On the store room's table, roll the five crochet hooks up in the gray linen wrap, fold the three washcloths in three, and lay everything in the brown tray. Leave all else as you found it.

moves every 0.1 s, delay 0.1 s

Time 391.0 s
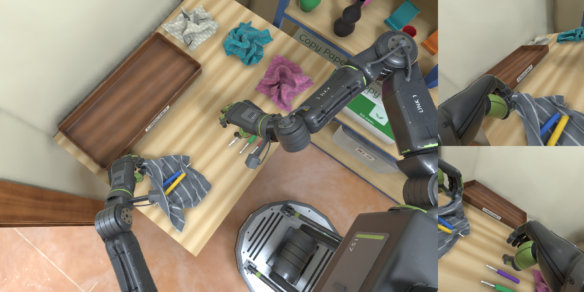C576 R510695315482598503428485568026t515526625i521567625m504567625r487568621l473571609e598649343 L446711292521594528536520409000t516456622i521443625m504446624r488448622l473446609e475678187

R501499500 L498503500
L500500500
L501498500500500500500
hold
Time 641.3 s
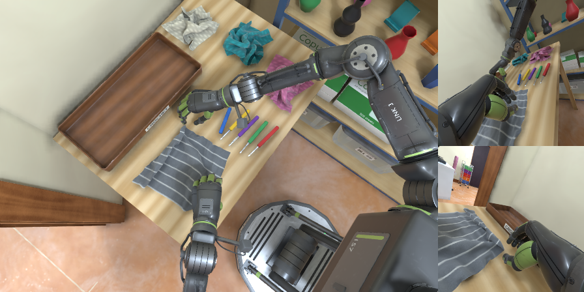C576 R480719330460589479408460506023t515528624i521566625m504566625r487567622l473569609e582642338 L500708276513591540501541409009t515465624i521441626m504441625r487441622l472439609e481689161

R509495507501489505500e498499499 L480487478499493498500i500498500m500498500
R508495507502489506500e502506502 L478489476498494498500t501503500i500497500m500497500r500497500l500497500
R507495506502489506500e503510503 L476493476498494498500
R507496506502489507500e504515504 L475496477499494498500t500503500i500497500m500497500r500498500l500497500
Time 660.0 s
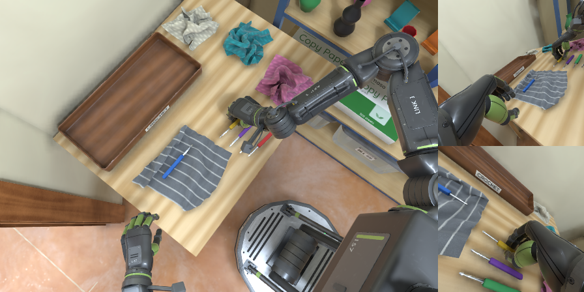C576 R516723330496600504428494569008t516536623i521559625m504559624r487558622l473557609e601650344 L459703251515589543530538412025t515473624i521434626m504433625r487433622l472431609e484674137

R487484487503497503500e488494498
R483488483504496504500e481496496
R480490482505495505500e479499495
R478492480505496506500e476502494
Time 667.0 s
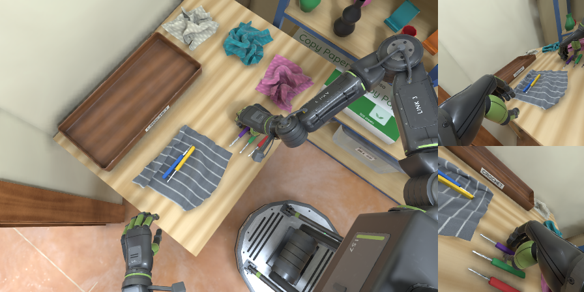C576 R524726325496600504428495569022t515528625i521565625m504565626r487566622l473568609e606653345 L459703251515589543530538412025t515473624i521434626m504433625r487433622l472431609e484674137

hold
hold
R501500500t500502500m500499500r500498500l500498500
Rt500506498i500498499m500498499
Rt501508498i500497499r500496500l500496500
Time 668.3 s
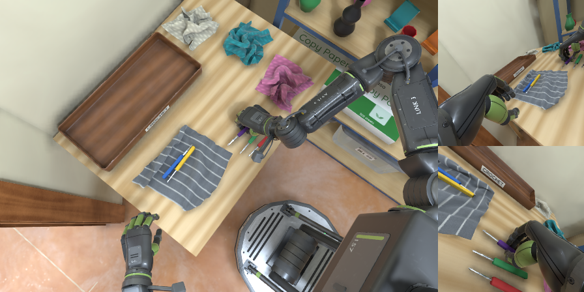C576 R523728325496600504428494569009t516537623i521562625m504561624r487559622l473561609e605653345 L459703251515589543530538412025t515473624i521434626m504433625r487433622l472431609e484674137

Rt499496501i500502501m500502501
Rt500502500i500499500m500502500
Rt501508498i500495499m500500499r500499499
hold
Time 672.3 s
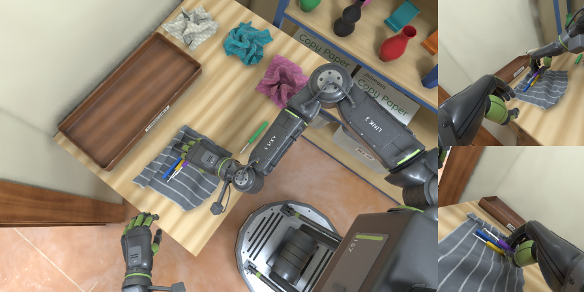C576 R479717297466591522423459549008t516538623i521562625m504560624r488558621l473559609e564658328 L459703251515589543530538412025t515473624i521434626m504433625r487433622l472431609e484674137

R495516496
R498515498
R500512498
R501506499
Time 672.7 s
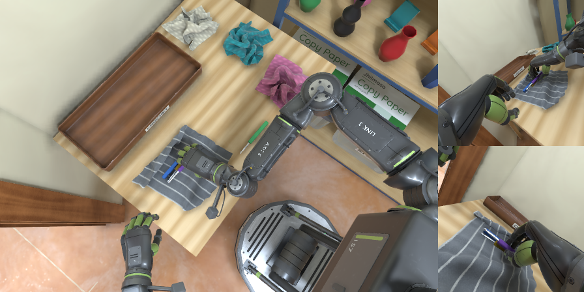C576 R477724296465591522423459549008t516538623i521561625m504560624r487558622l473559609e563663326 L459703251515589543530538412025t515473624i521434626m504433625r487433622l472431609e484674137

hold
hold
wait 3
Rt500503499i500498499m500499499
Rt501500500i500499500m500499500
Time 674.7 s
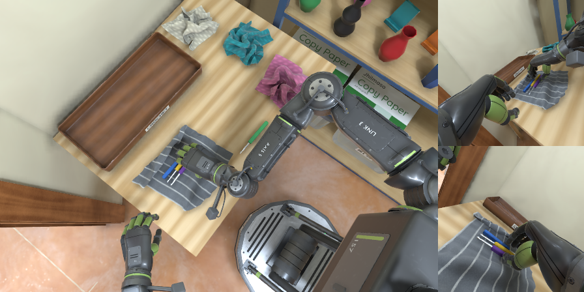C576 R478720295465591522423459549020t515529624i521564625m504565625r487565622l473568609e563659326 L459703251515589544530538412025t515473624i521434626m504433625r487433622l472431609e484674137

R522487507498502496500
R527491512497503495500
R530495515496504495500
R531496516496504494500t500499500i500501500e523492515
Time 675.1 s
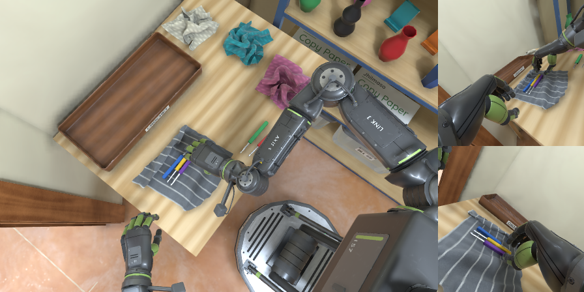C576 R487715298472594520423465554020t515529624i521564625m504565625r487565622l473568609e570656332 L459703251515589543530538412025t515473624i521434626m504433625r487433622l472431609e484674137

R532496517496504494500e524488515
R533496517495503494500
R535500517495503493500
R534497517496503494500m500501500r500501500
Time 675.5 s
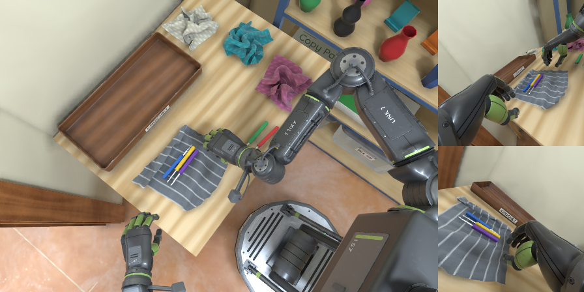C576 R500715304480597515423475559022t515528624i521565625m504565625r487565622l473568609e579653337 L459704251515589543530538412025t515473624i521434626m504433625r487433622l472431609e484675137

R534500516496502494500
R534501514496502495500e532494510
R533502513496502495500
R531503513496501495500
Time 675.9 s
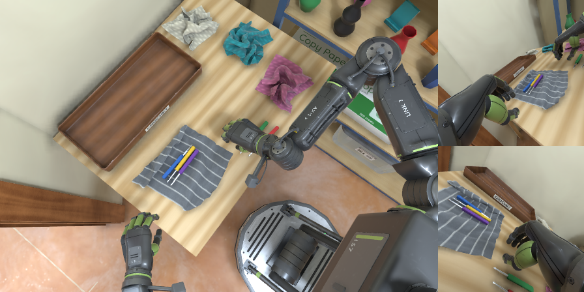C576 R516715311489599509424486563022t515528624i521565625m504566625r487566622l473568609e596650343 L459703251515589543530538412025t515473624i521434626m504433625r487433622l472431609e484674137

R529505513496501495500
R526505513497501497500
R522507513498501498500
R516510511
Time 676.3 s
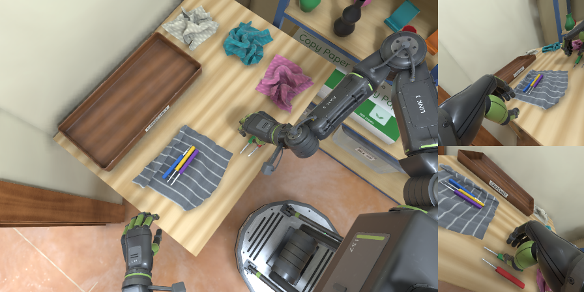C576 R527717316494600504424493565022t515528624i521565625m504566625r487566622l473568609e607651345 L459703251515589543530538412025t515473624i521434626m504433625r487433622l472431609e484674137

R509512507500500499500e507502500
R504510504
R501505501
R501501500
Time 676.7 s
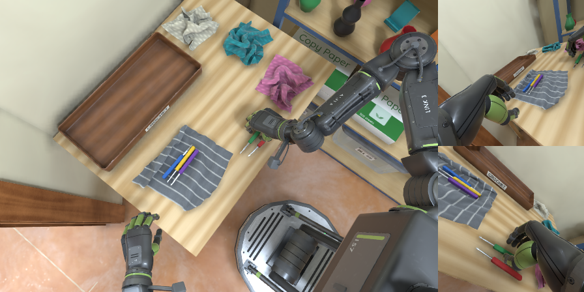C576 R531722320496600504424495565022t515528624i521565625m504566625r487566622l473568609e612652345 L459703251515589543530538412025t515473624i521434626m504433625r487433622l472431609e484674137

hold
hold
R501501500
R501505500
R501508500
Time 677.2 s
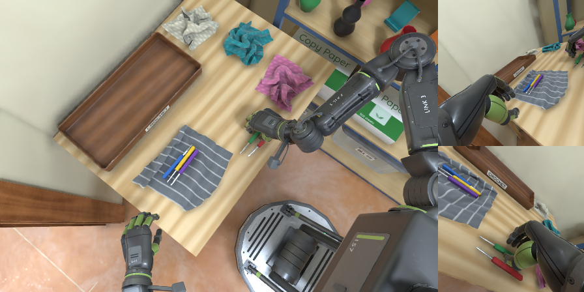C576 R531722320496600504424494565022t515528624i521565625m504566625r487566622l473568609e612652345 L459703251515589543530538412025t515473624i521434626m504433625r487433622l472431609e484674137

R501509499
R501509499
R501508499
hold
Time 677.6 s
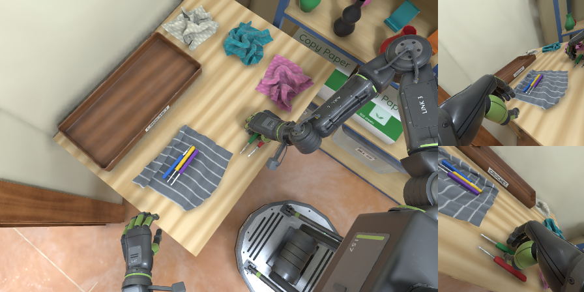C576 R531726320496600504424494565021t515529624i521565625m504566625r487566622l473568609e611654345 L459703251515589543530538412025t515473624i521434626m504433625r487433622l472431609e484674137

hold
Rr501498500l500498500
Rt500504499i500499500m500499500
Rt501509498i499497499m500498499r500498500
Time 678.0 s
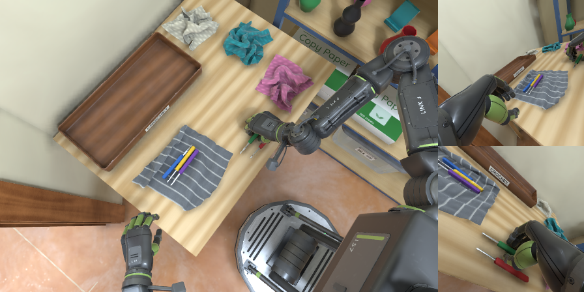C576 R531727320496600504424495565021t515529624i521565625m504566625r488565622l473567609e611655345 L459703251515589543530538412025t515473624i521434626m504433625r487433622l472431609e484674137

hold
Rt501507498i500497499
Rt500503499m500499500
Rr500496500l499496500
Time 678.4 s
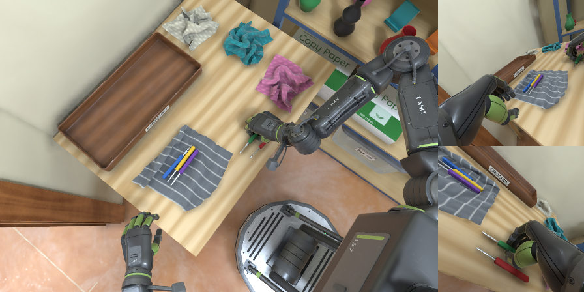C576 R531728320496600504424495565011t516537622i521563624m504564624r487564622l473566609e611655345 L459703251515589543530538412025t515473624i521434626m504433625r487433622l472431609e484674137

hold
Rm500499500l500497500
Ri500498500r500499500
Rt500502500
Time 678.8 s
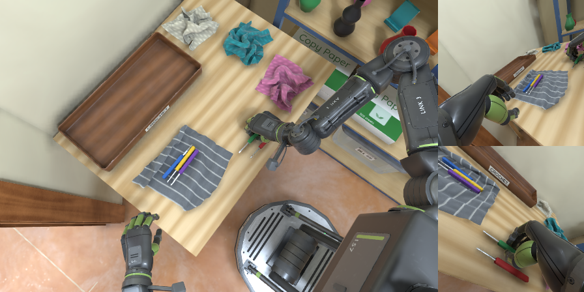C576 R531728320496600504424495565011t516537622i521563624m504563624r487561622l472562609e611655345 L459703251515589543530538412025t515473624i521434626m504433625r487433622l472431609e484674137

Rt500503500r500499500
Ri499497499m500499500l500499500
Rt500504499
Ri500496499m500498500l500498500
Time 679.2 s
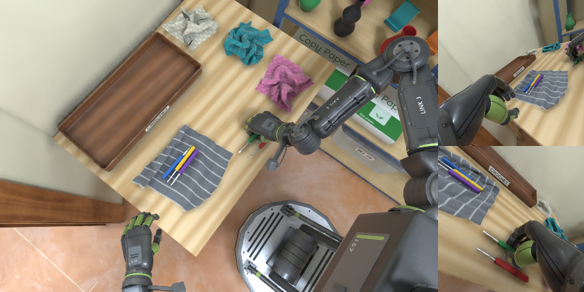C576 R531728320496600504424495565010t516537623i521562624m504562624r487561622l473562609e611655345 L459703251515589543530538412025t515473624i521434626m504433625r487433622l472431609e484674137

hold
Rt500504499i500497500
Rt500505499r501499500
hold
Ri500496499l500499500
Rt500506498m500498500
R501499500i500495499
R501494500l500499500
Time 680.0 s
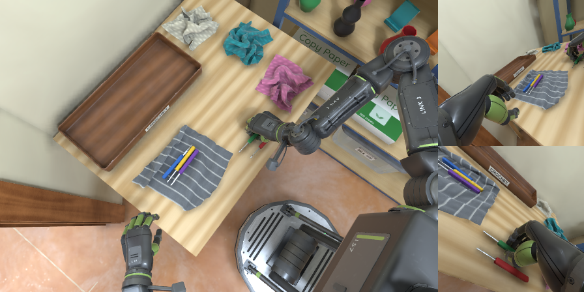C576 R531727320496600504424494565009t516537623i521562625m504562625r488561622l473560609e611655345 L459703251515589543530538412025t515473624i521434626m504433625r487433622l472431609e484674137

R501488500r500498499
R500484500
R498482498500500501500r500499499
R492482496502499502500
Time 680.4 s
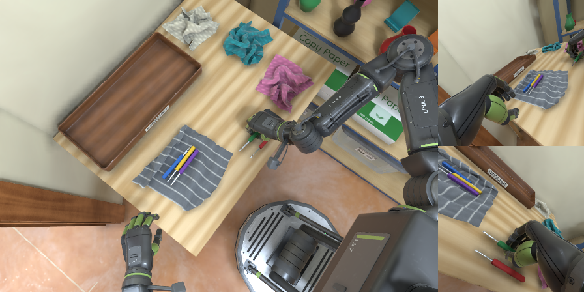C576 R531723320496600504424494565009t516537623i521561625m504561625r488560622l473559609e612653345 L459703251515589543530538412025t515473624i521434626m504433625r487433622l472431609e484674137

R486485494503498503500e486493500
R480488492504498505500r500501500e480495500
R478490492504498505500
R476492491504497505500r500499500
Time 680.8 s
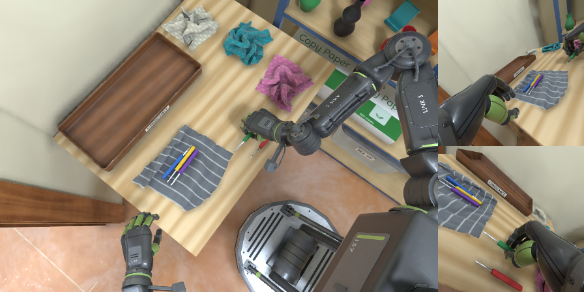C576 R524717317490599508423487563009t516537623i521561625m504561625r488561621l473559609e604651345 L459703251515589543530538412025t515473624i521434626m504433625r487433622l472431609e484674137

R474493490504497505500
R473495489503497504500
R472496489
R471498490501498501500e470497492
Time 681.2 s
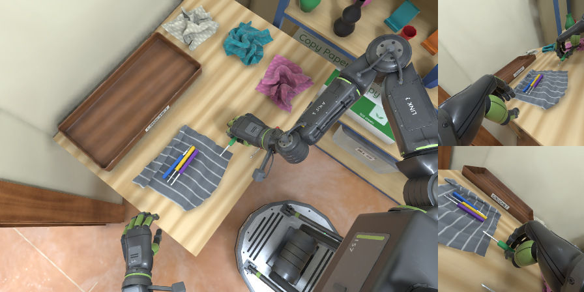C576 R513715314484598512422480559009t516537623i521561625m504561625r488560622l473559609e596652343 L459703251515589543530538412025t515473624i521434626m504433625r487433622l472431609e484674137

R470499490500497500500
R469499490
R470499490499498500500
R471499491499498500500
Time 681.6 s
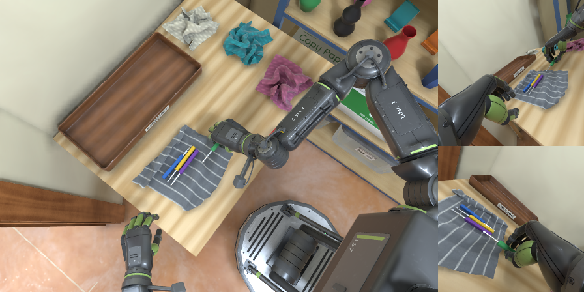C576 R498715309484598512420480556009t516537623i521561625m504561625r488560622l473559609e581652338 L459703251515589543530538412025t515473624i521434626m504433625r487433622l472431609e484674137

R471499491500498500500
R472499490500498500500
R473499491499498500500e476498486
R474500491
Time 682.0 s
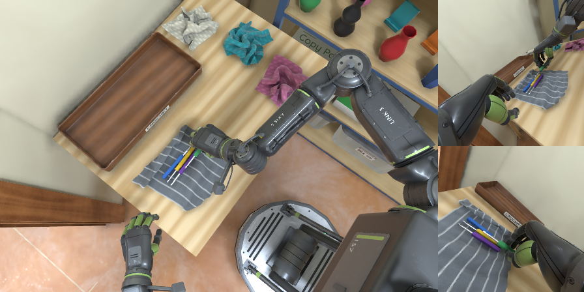C576 R487715305485598511418481554009t516537623i521561625m504561625r488560622l473559609e573652334 L459703251515589543530538412025t515473624i521434626m504433625r487433622l472431609e484674137

R476500491500499500500
R479502490500499500500
R483506491
R490511493
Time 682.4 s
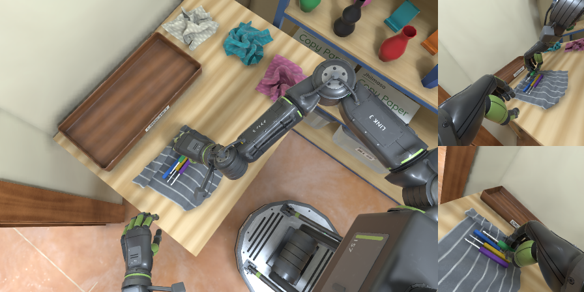C576 R475716301485598510417482553009t516537623i521561625m504561625r488560622l473559609e563654327 L459703251515589543530538412025t515473624i521434626m504433625r487433622l472431609e484674137

R495514496500500500500
R498515498
R499512498
R501506500
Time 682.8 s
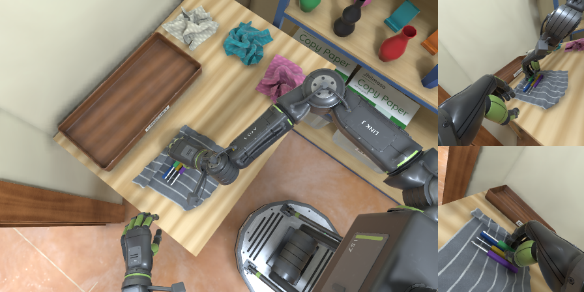C576 R472722299486598510417483553009t516537623i521561625m504561625r488560622l473559609e560658324 L459703251515589543530538412025t515473624i521434626m504433625r487433622l472431609e484674137

R502502500
hold
hold
R501498500
